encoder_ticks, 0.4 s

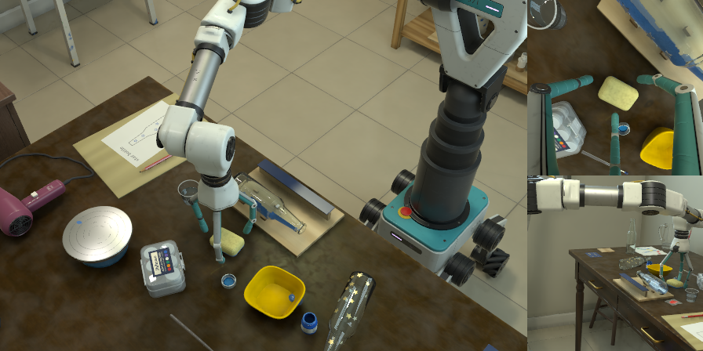R joints 101 27 -115 58 -75 73 107, 702 -166 21, 0 0 -100, -18 98 0, 92, tips 0 -53 199, 45 26 199, -45 26 199. Torso joints 262. Camera 1181 463 1087, -47 -48 -74, -70 72 -3
3197,2358,741,2709,1199,2875,3269,92,0,-53,199,45,26,199,-45,26,199,262

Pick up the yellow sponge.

3197,2359,741,2710,1199,2874,3269,79,0,-44,199,38,21,199,-38,21,199,262
